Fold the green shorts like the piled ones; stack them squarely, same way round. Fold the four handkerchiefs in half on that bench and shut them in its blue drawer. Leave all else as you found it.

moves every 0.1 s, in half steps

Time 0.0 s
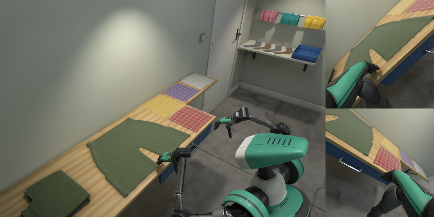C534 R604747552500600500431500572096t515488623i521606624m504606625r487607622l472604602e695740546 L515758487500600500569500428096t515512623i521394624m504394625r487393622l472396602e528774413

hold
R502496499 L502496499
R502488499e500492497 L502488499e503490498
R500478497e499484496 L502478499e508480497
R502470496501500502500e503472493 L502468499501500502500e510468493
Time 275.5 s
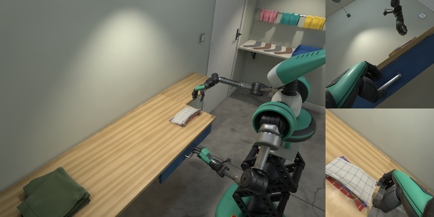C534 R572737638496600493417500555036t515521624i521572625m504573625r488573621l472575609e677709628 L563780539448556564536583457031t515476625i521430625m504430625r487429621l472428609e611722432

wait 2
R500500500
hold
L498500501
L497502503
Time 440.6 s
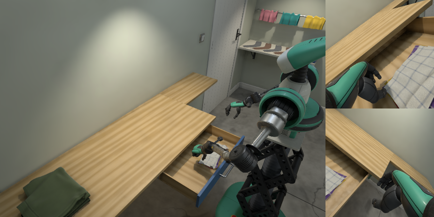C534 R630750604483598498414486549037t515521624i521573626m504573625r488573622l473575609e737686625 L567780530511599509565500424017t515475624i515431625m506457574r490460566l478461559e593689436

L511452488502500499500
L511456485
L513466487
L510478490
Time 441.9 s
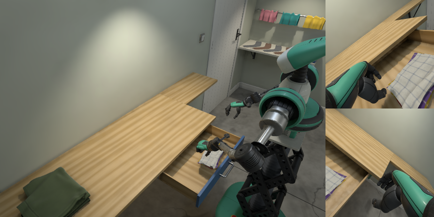C534 R630750604483598498414486548037t515521624i521573626m504573625r488573622l473575609e737686625 L571767526502599517565511425017t515475624i515431625m506457574r490460566l478461559e595679427

L518470488517500520500
L523472487518500522500
L524474485519498523500
L526478484521498522500
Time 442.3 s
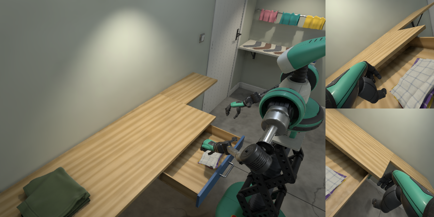C534 R630750604482598498414486548037t515521624i521573626m504573625r488573622l473575609e737686625 L574762524489596527563528428017t515475624i515431625m506457574r490460566l478461559e599675422

L527482483519498520500
L530488480519498520500
L533490478521498522500e511496491
L540492473521498522500e514500491
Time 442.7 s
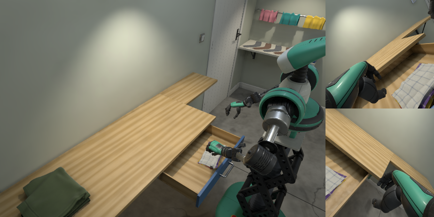C534 R630750604483598498414486549037t515521624i521573626m504573625r488573622l473575609e737686625 L581758520473587542558549435017t515475624i515431625m506457574r490460566l478461559e602673419

L544492472519500520500
L549496468519500520500
L550498466521498522500
L550500464521498522500
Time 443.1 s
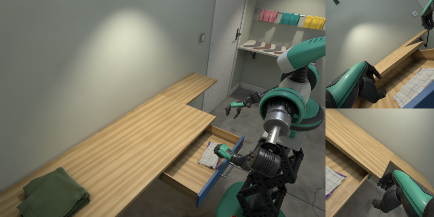C534 R630750604483598498414486549037t515521624i521573626m504573625r488573622l473575609e737686625 L590756514460575553549566443017t515475624i515431625m506457574r490460566l478461559e606675417

L553502464518498522500
L555504463515498519500
L556508461516500516500
L553512461514500514500
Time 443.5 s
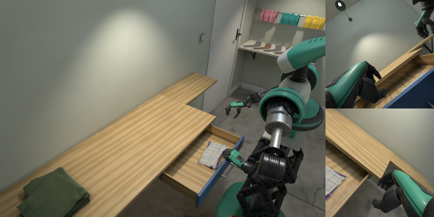C534 R630750604483598498414486549037t515521624i521573626m504573625r488573622l473575609e737686625 L601757506451563561540578452017t515475624i515431625m506457574r490460566l478461559e613680416

L552516462514500514500
L547524469510500510500
L539534475505500506500
L533548483
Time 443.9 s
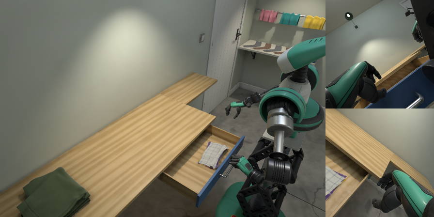C534 R631750604482598498414486549037t515521624i521573626m504573625r488573622l473575609e737686625 L610762500447556564535583457017t515475624i515431625m506457574r490460566l478461559e621686416

L525558490
L516562497
L508560501
L505554503
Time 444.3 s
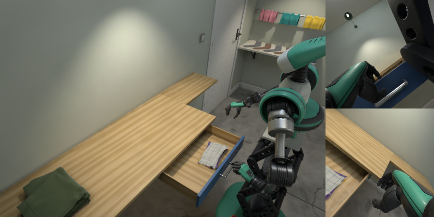C534 R631750604483598498414486549037t515521624i521573626m504573625r488573622l473575609e737686625 L614775500447555564535583457017t515475624i515431625m506457574r490460566l478461559e628695419

L503548503
L503538503
L503526503
L501514502
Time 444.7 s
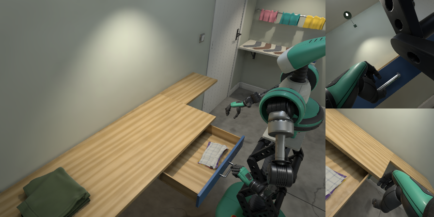C534 R630750604483598498414486549037t515521624i521573626m504573625r488573622l473575609e737686625 L614782501447555564535583457017t515475624i515431625m506457574r490460566l478461559e631701424

hold
hold
hold
L497500503
L495504504
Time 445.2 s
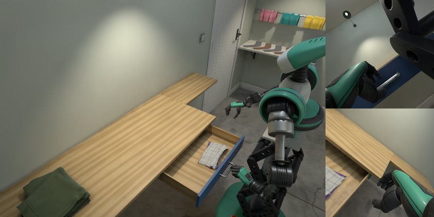C534 R630750604482598498414486549037t515521624i521573626m504573625r488573622l473575609e737686625 L614782501447556564535583457017t515475624i515431625m506457574r490460566l478461559e632702424

L494506508
L490508510
L487510513
L486512514
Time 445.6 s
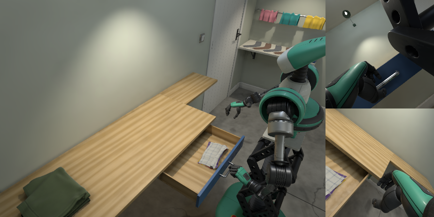C534 R630750604483598498414486549037t515521624i521573626m504573625r488573622l473575609e737686625 L612784503447556564535583457017t515475624i515431625m506457574r490460566l478461559e631703425

L489512515
L490510513
L492508509
L495506507
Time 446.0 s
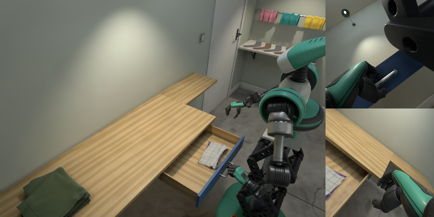C534 R630750604483598498414486549037t515521624i521573626m504573625r488573622l473575609e737686625 L610786505447556564535583457017t515475624i515431625m506457574r490460566l478461559e631706428

hold
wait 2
Lt500496500i500504500
hold
Lt500496500i500505500
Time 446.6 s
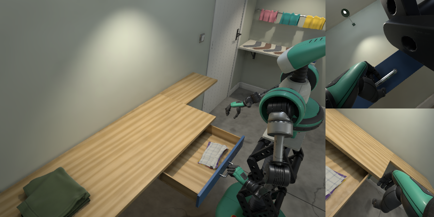C534 R630750604483598498414486549037t515521624i521573626m504573625r488573622l473575609e737686625 L610787506447556564535583457013t515473624i515433625m507457574r490460566l478461559e631706428

Lt500496500i500505500
Li500505500
Lt500497500i500505500
Lt500497500i500505500
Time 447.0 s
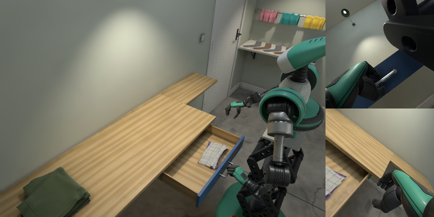C534 R630750604483598498414486549037t515521624i521573626m504573625r488573622l473575609e737686625 L610787506447556564535583457006t515469624i515439625m507457574r490460566l478461559e631706428

Lt500496500i500505500
Lt500496500i501505500
Lt500496500i501505500
Lt500496500i500501500
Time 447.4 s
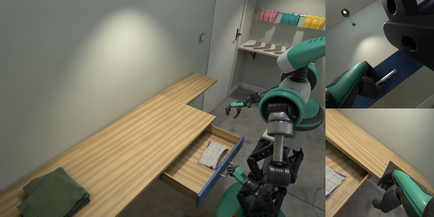C534 R630750604483598498414486549037t515521624i521573626m504573625r488573622l473575609e737686625 L610787506447556564535583457000t515464624i516443626m506457574r490460566l478461559e631706428

Lt500496500
Lt500496500
Lt500497499i501507498
Lt501487495i503518493m500500498r500500498l501500498
Lt503478490i505527488m500500497r500500497
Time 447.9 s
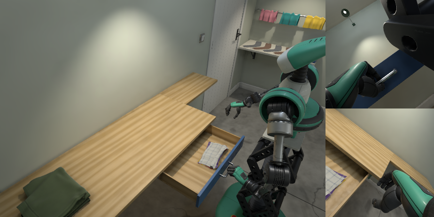C534 R630750604483598498414486549037t515521624i521573626m504573625r488573622l473575609e737686625 L609787506447556564535583457000t515461624i516446625m507457573r490460565l479461558e631706428

Lt503474488i506528486m500500497l501499497
Lm500500497r500500497
Lm500500497r500500497l501500498
Lm500500497l500500498
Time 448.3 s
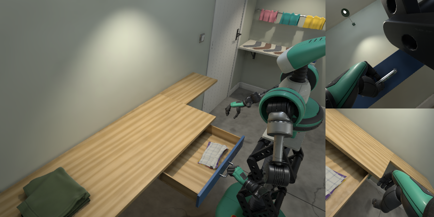C534 R630750604483598498414486549037t515521624i521573626m504573625r488573622l473575609e737686625 L609787506447556564535583457000t516459623i517447625m507456570r490460562l479460556e631706428

Lm500500497r500500497l500500498
hold
Lm500500497r500499497l500499498
hold
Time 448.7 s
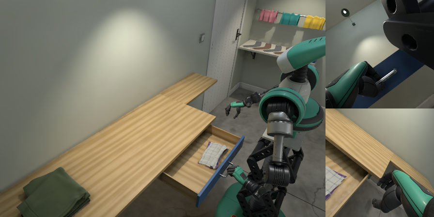C534 R630750604483598498414486549037t515521624i521573626m504573625r488573622l473575609e737686625 L609787506447556564535583457000t516459623i517447625m507456566r490459558l479459553e631706428

Li505525487m500500497r500499498l500499498
hold
hold
L498498501m500499499r499499499l500499499
